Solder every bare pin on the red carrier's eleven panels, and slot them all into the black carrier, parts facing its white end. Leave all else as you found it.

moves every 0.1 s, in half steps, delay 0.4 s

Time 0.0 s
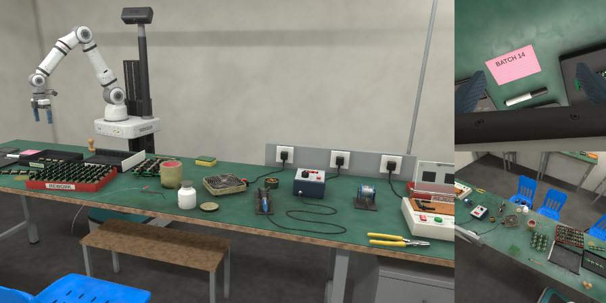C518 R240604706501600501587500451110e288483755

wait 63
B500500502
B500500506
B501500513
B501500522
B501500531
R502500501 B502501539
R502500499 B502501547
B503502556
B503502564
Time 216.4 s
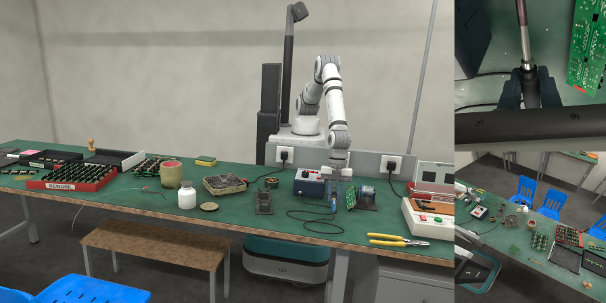C518 R604642533494598480595500470019e609521612

R491476443490530508500
R489474441488532507500
R487474440488532507500
R487476442488532507500
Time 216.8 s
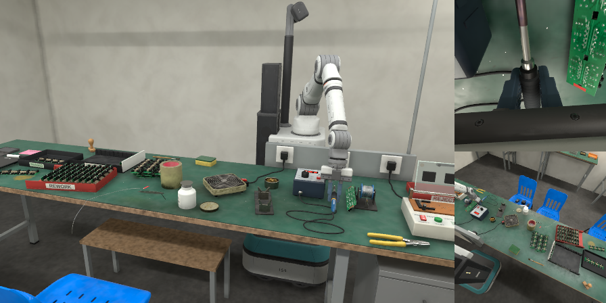C518 R604642531493598479594500467019e609521612

R493478448490532508500
R500482454490532508500
R508488463490532506500
R514494471492532506500
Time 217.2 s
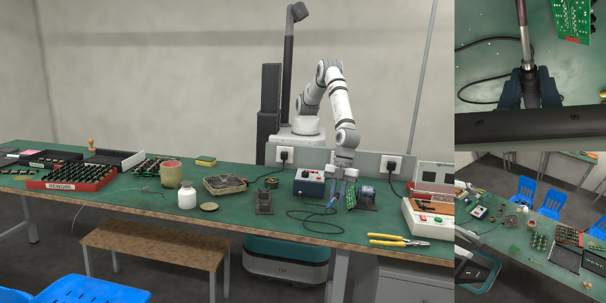C518 R601636519482595474584501446019e611526609

R522498479494532507500
R527504487494532507500
R522510489496524507500
R517516492497514503500
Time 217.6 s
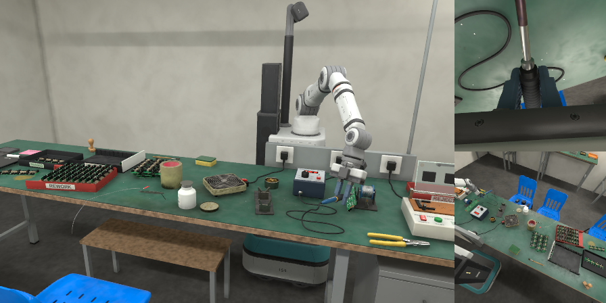C518 R601633509471592473569500427019e615533605

R509516496498508501500
R502512501
hold
R500502500
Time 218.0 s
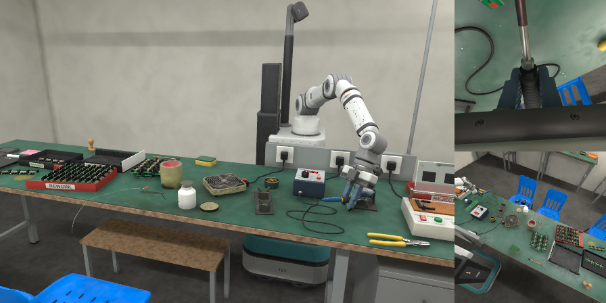C518 R606633505461589477551500414019e620541602

hold
hold
R500500500
hold
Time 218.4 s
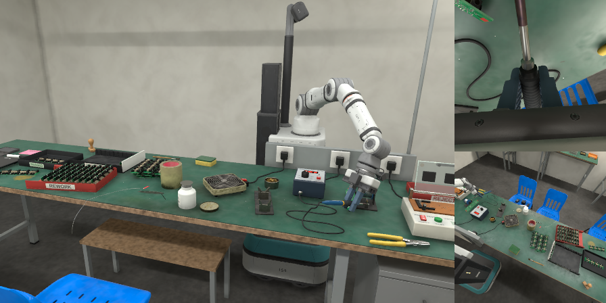C518 R607636505460589478548500412019e621544601

hold
hold
hold
hold
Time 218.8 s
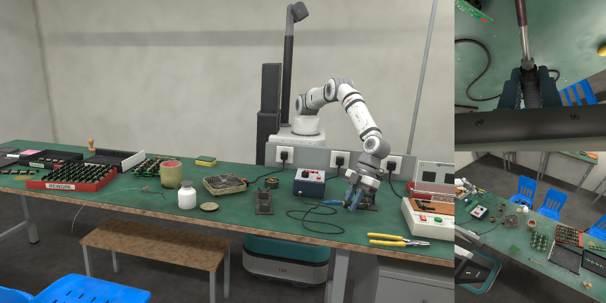C518 R607636505460589478548500412019e621544601

hold
hold
hold
hold
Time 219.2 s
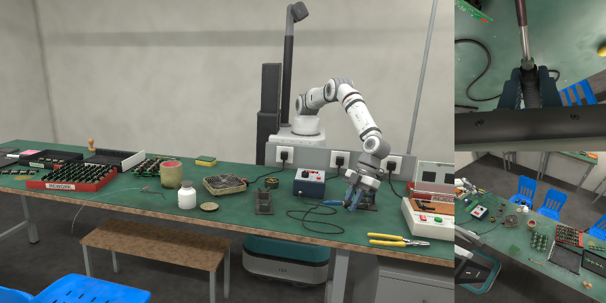C518 R607636505460589478548500412019e621544601

hold
hold
hold
hold
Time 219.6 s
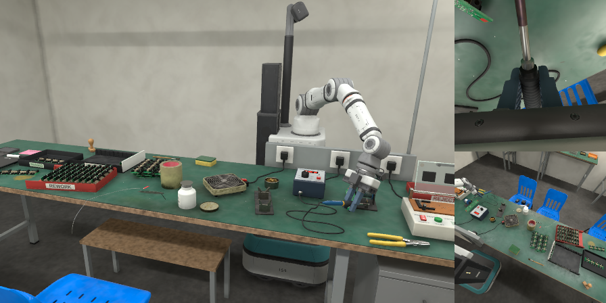C518 R607636505460589478548500412019e621544601

hold
hold
hold
hold
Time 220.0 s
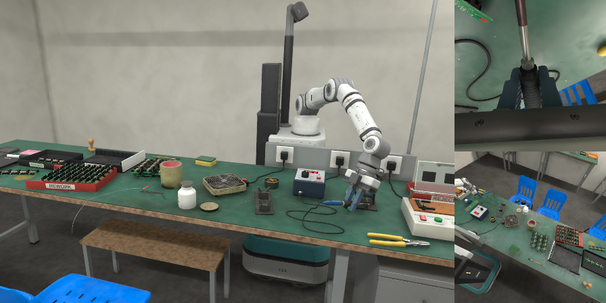C518 R607636505460589478548500412019e621544601

hold
R491482493499484502500
R480468490499468502500
R470472510499462502500
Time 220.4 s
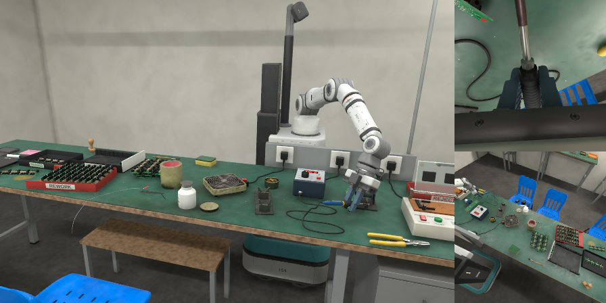C518 R607636505460589478548500412019e621544601

R468496541500464500500
R481524563500464500500
R495542569500466500500
R508542546502478501500
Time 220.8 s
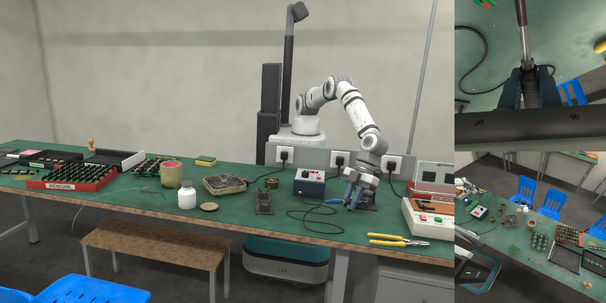C518 R605633504462589473558500419019e620540602

R513530514
R511520497
R507512496
R503504497498500499500
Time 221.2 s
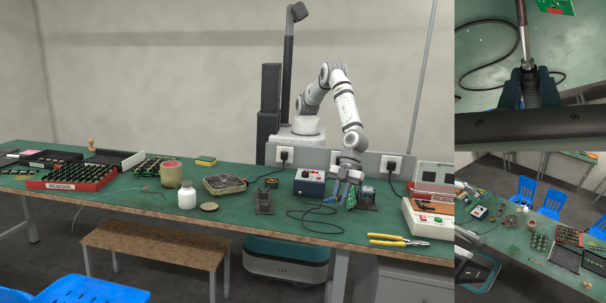C518 R601637515471589464578500437019e615527608

hold
hold
hold
hold
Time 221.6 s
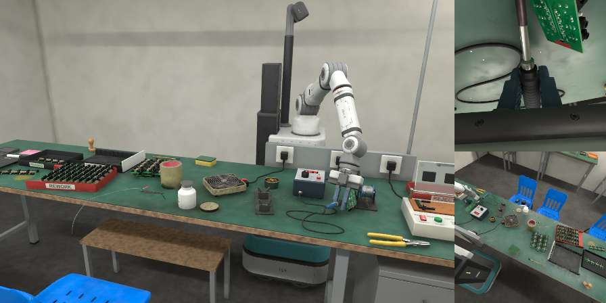C518 R603642516472589464580501440019e616528607

hold
hold
hold
hold
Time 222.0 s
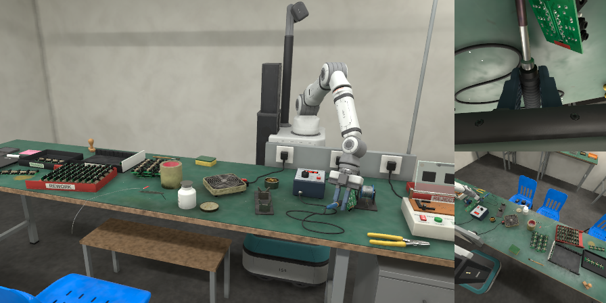C518 R603642516472589464580500440019e616528607

hold
hold
hold
hold
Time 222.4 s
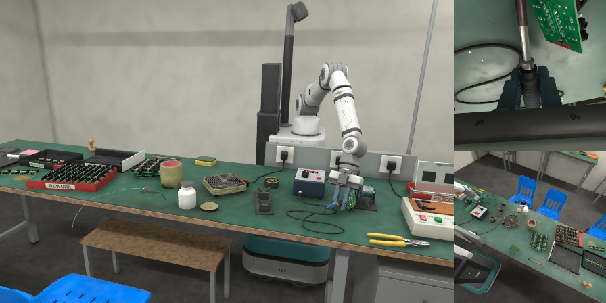C518 R603642516472589464580500440019e616528607

hold
hold
hold
hold
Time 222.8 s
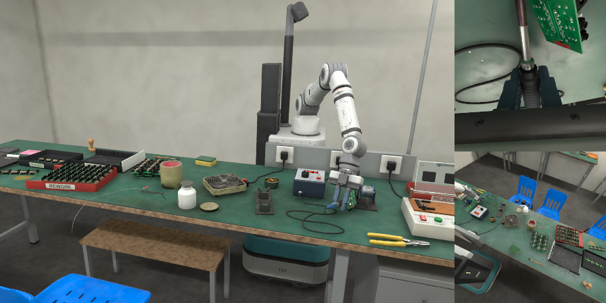C518 R603642516472589464580500440019e616528607

hold
hold
hold
hold
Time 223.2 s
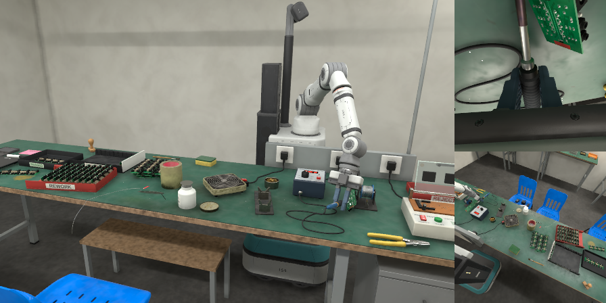C518 R603642516472589464580500440019e616528607

hold
hold
hold
hold
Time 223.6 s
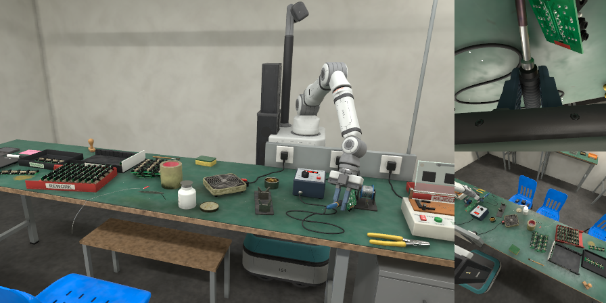C518 R603642516472589464580500440019e616528607

hold
hold
hold
hold
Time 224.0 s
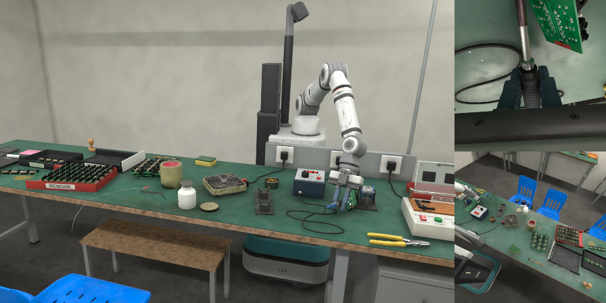C518 R603642516472589464580500440019e616528607

hold
hold
R499498502500500500500
R495488509502496499500
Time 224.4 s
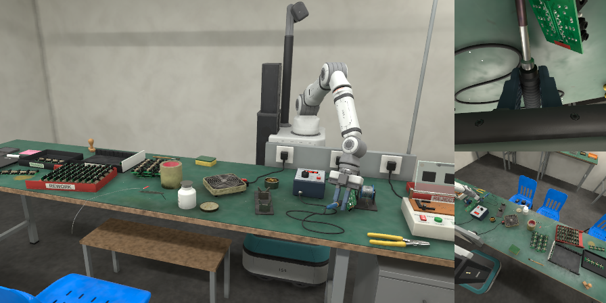C518 R603642516472589464580500440019e616528607

R490478520505490497500
R495486534512482495500
R503500542519476493500
R507510543522472489500
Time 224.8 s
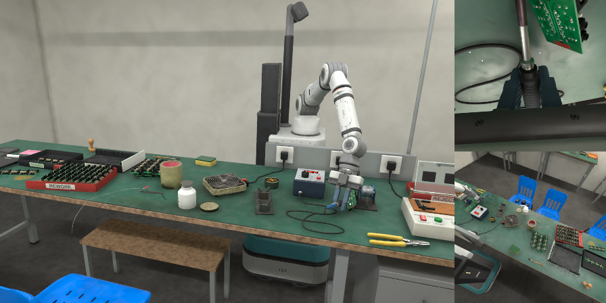C518 R603642516472589464580500440019e616528608

R507508543520472489500
R509508544517472490500
R508506538517476492500
R504504524512486495500
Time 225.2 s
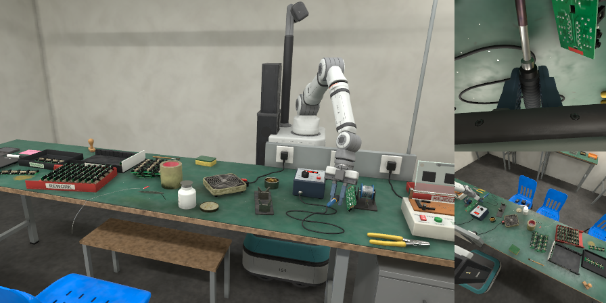C518 R602640523480593468587502450019e613523610

R502502509505494497500
hold
hold
hold
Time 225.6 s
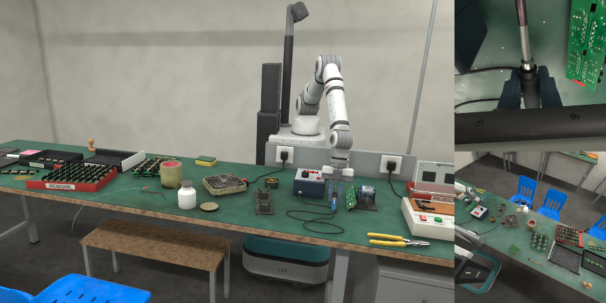C518 R604642532492597478595501468019e610521612

hold
hold
hold
hold
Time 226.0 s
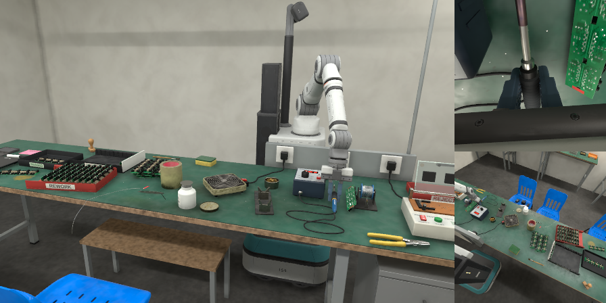C518 R604642533494598481596500471019e609521612

hold
hold
hold
hold
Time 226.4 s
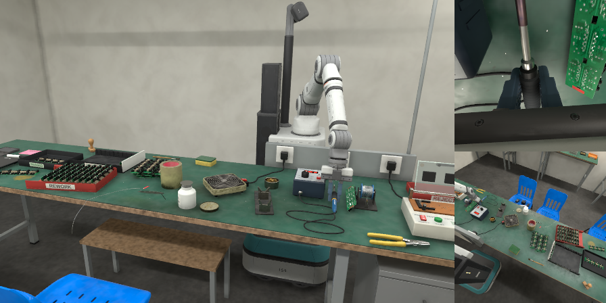C518 R604642533494598480596500471019e609521612

hold
hold
hold
hold
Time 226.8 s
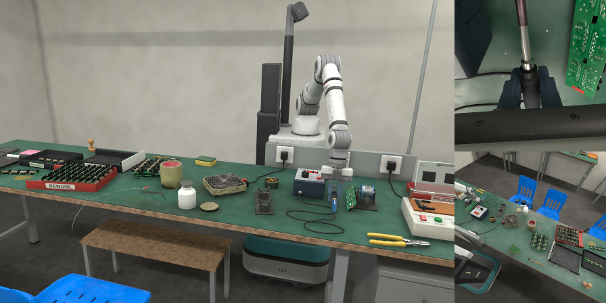C518 R604642533494598480596500471019e609521612

hold
hold
hold
hold
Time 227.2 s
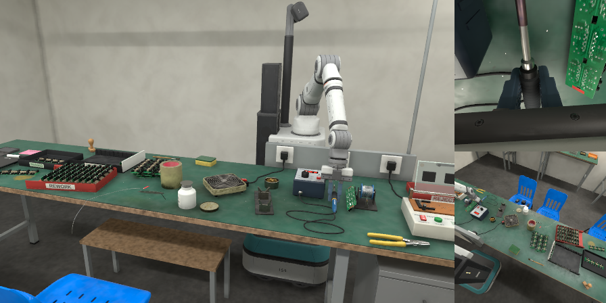C518 R604642533494598480596500471019e609521612

hold
hold
hold
hold
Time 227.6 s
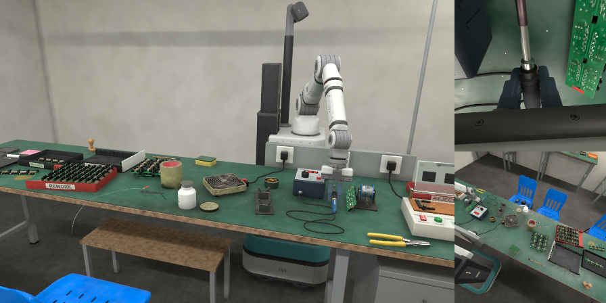C518 R604642533494598480596500471019e609521612

hold
hold
hold
hold
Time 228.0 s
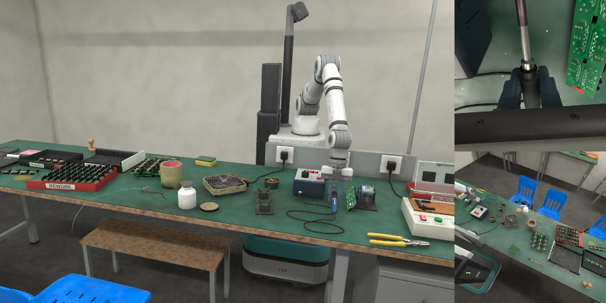C518 R604642533494598480596500471019e609521612

hold
R494490476495512503500
R488480453490526506500
R487474440488532507500
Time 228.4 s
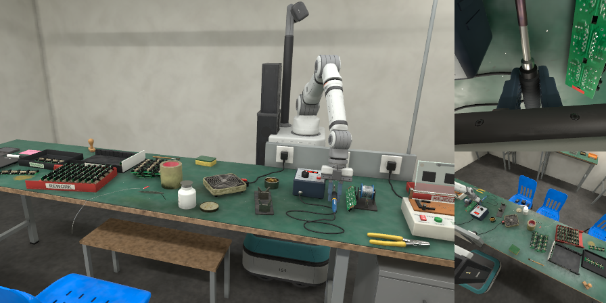C518 R604642533494598480596500471019e609521612

R487474440488532507500
R488474439488532507500
R487476440488534507500
R492478446488534507500
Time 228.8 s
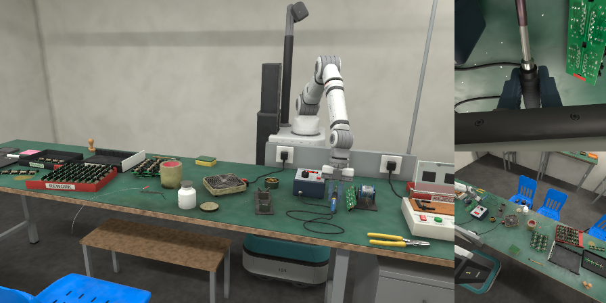C518 R603640528490597478593501462019e610522611

R500482454488534507500
R512490466490534508500
R518496474492534508500
R524498480493534509500
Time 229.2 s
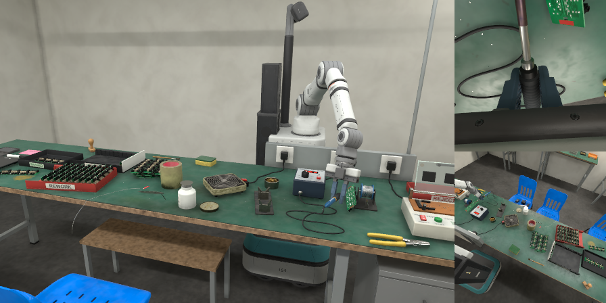C518 R601635515479594474580501441019e612528608

R527502485494532507500
R521510491496522505500
R512516495498510501500
R505518497500504500500
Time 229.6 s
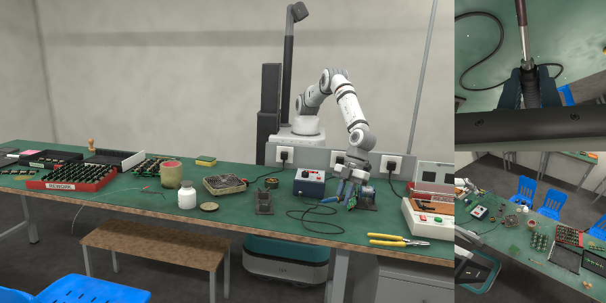C518 R602633507467591474563500422019e617535604

R502514501
R500508500
hold
hold
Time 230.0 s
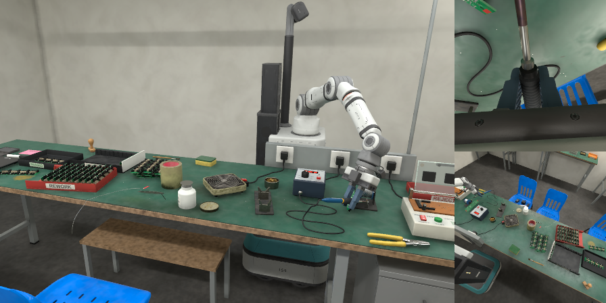C518 R607635505460589477549500413019e621543602

hold
hold
hold
hold
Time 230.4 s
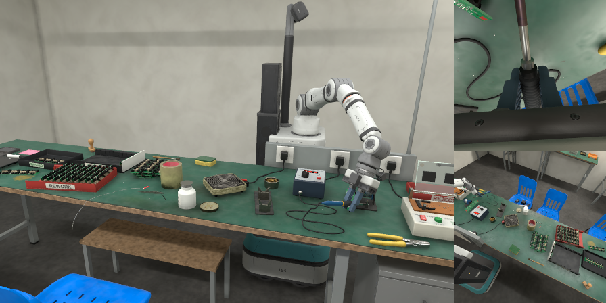C518 R607636505460589478548500412019e621544601

hold
hold
hold
hold
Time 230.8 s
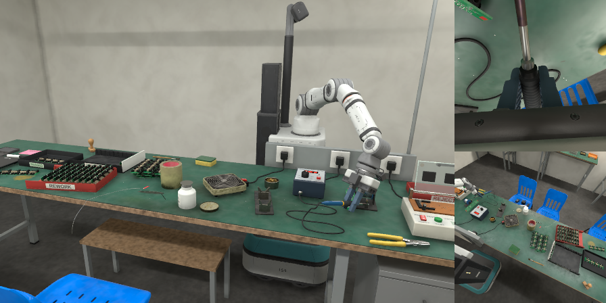C518 R607636505460589478548500412019e621544601

hold
hold
hold
hold
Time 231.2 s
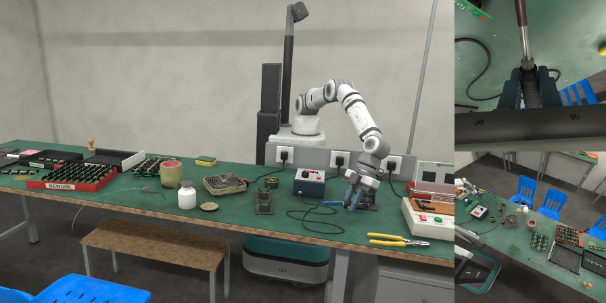C518 R607636505460589478548500412019e621544601

hold
hold
hold
hold
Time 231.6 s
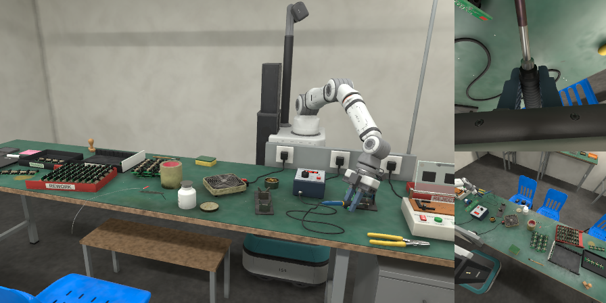C518 R607636505460589478548500412019e621544601

hold
R500500500
hold
R500502500498500501500
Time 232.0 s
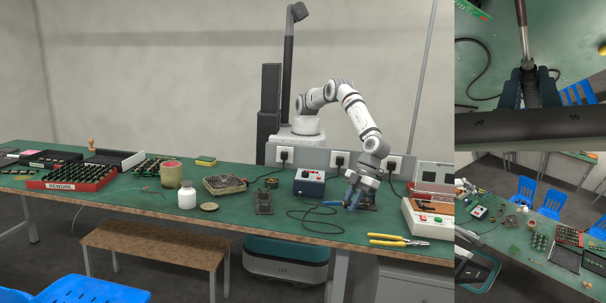C518 R607636505460589478548500412019e621544601

hold
R500502500499500502500
hold
hold
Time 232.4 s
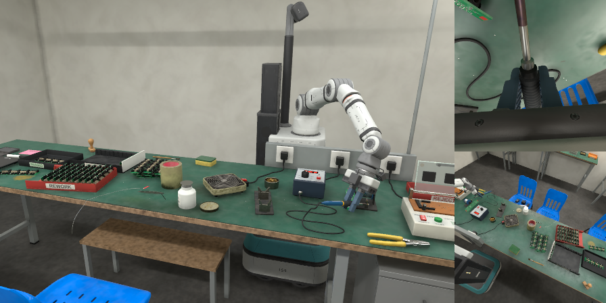C518 R607636505460589478548500412019e621544601

hold
hold
hold
hold
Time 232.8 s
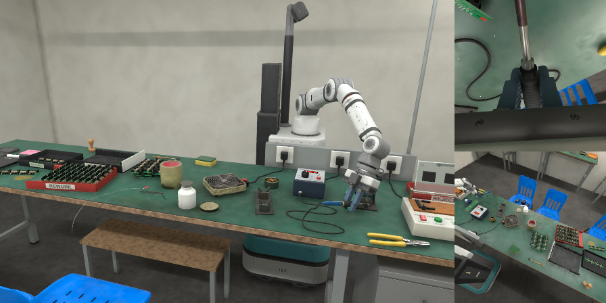C518 R607636505460589478548500412019e621544601

hold
hold
hold
hold
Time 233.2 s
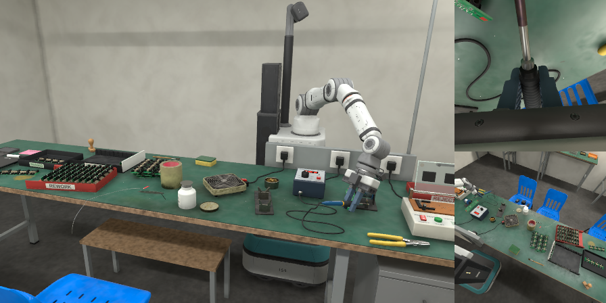C518 R607636505460589478548500412019e621544601

hold
hold
hold
hold
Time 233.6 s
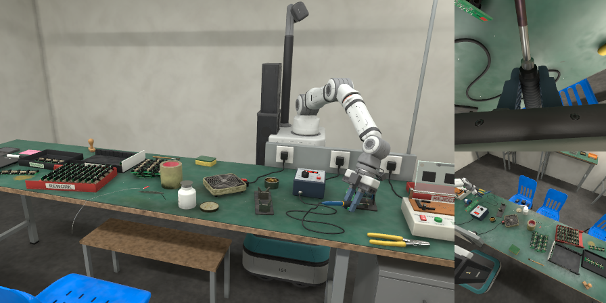C518 R607636505460589478548500412019e621544601

hold
hold
hold
hold
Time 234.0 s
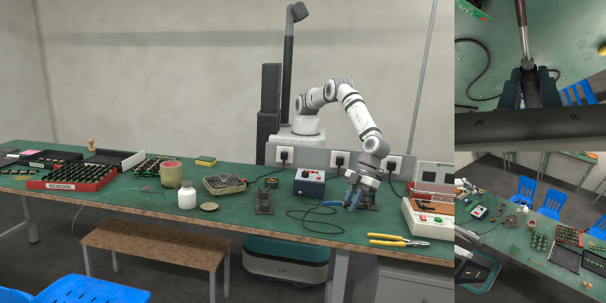C518 R607636505460589478548500412019e621544601

R489482493499484504500
R480466490499468504500
R472472511498462499500
R468496541500464500500
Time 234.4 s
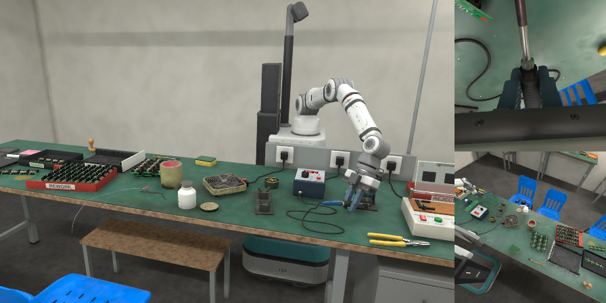C518 R607636505460589478548500412019e621544601

R478524564500464500500
R495542569500466500500
R510542546500478500500
R515530513
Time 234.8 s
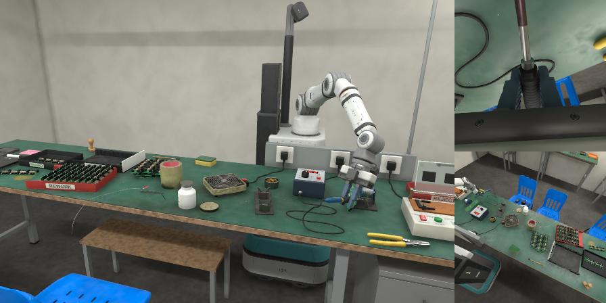C518 R603632505464588470564500423019e618536604

R511520497
R507514496
hold
R502502499
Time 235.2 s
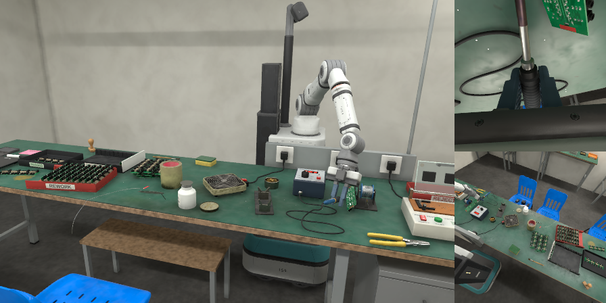C518 R601639517472588462580500439019e615526609

hold
hold
hold
hold
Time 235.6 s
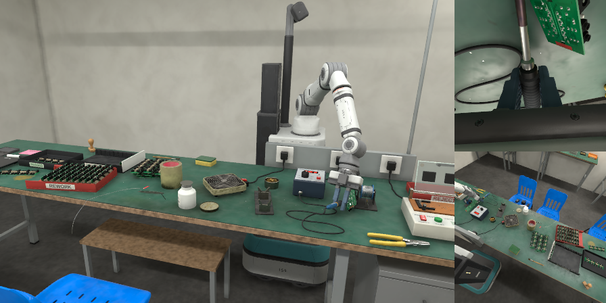C518 R603642517472589463580500440019e616528608

hold
hold
hold
hold
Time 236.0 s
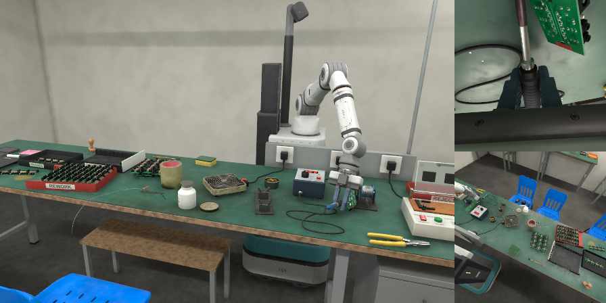C518 R603642516472589463580500440019e616528608

hold
hold
hold
hold
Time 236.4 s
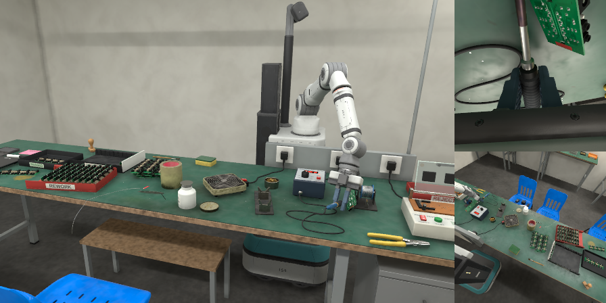C518 R603642516472589463580500440019e616528608

hold
hold
hold
hold
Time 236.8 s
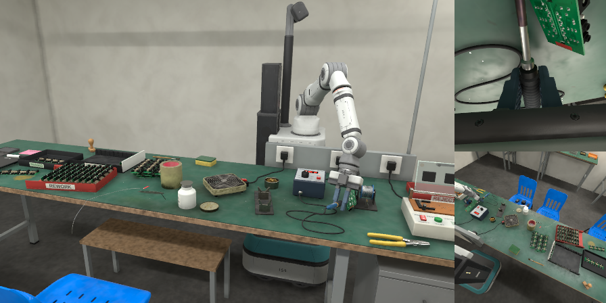C518 R603642516472589463580500440019e616528608

hold
hold
hold
hold
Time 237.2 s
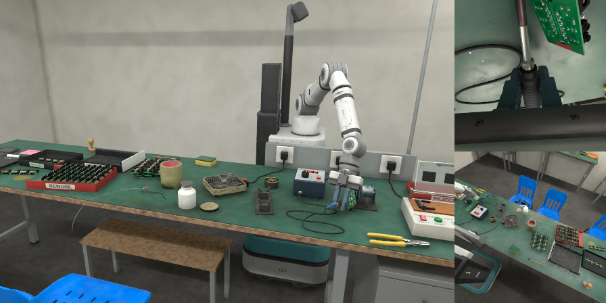C518 R603642516472589463580500440019e616528608

hold
hold
hold
hold
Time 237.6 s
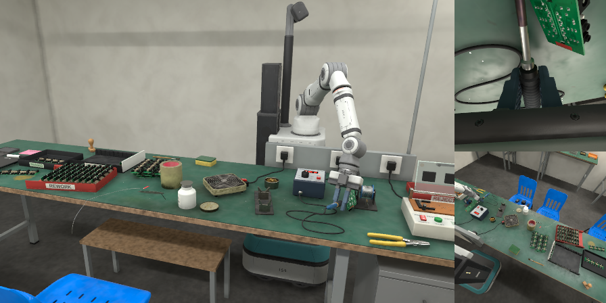C518 R603642516472589463580500440019e616528608

hold
hold
R500498500
R495488509502498499500
